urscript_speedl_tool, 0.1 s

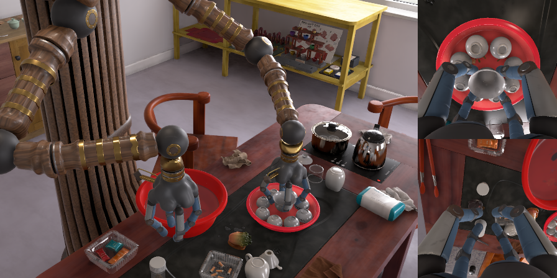R -82 889 977, 0 100 0, 95 0 32, 37, tips 0 -28 179, 28 0 179, 0 28 179, -28 0 179. L 283 1058 1319, 0 100 0, -100 0 3, 66, tips 0 40 178, 41 0 178, 0 -45 178, -43 0 178. Base. Camera 1108, 1 52 85, 100 -2 0

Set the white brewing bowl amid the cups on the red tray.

speedl(in_tool([0.000, 0.000, 0.000, 0.00, 0.00, 0.00]), a=5) # right
rq_move(207) # right
set_thumb([0.000, 0.000, 0.000]) # right
set_index([0.000, 0.000, 0.000]) # right
set_middle([0.000, 0.000, 0.000]) # right
set_ring([0.000, 0.000, 0.000]) # right
speedl(in_tool([-0.002, 0.000, 0.021, 0.00, 0.00, 0.00]), a=5) # left
rq_move(188) # left
set_thumb([0.000, 0.000, 0.000]) # left
set_index([0.000, 0.000, 0.000]) # left
set_middle([0.000, 0.000, 0.000]) # left
set_ring([0.000, 0.000, 0.000]) # left
set_base([0.000, 0.000, 0.00])
